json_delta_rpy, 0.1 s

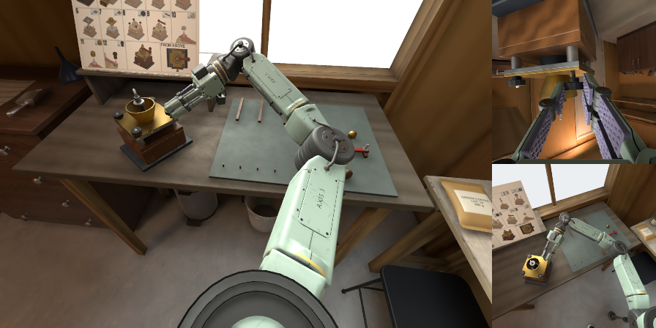R 724 281 141, -54 75 -39, -82 -56 6, 24. Base. Camera 234 10 487, 66 9 -75, 13 -99 0

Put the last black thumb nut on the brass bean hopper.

{"arm": {"position": {"x": -0.2, "y": 0.2, "z": -0.4}, "grip": 0.29}}
